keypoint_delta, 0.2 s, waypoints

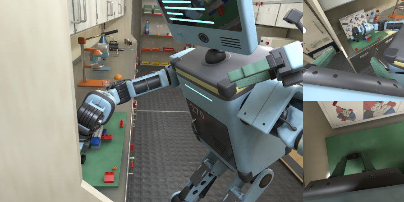R -279 519 630, -44 90 -3, -9 -1 100, 45. L 202 134 463, -81 50 29, 50 36 79, 110. Base. Camera 551, 2 39 92, 100 -5 0

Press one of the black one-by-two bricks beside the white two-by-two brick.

R500500500500499500500500500 L500500500
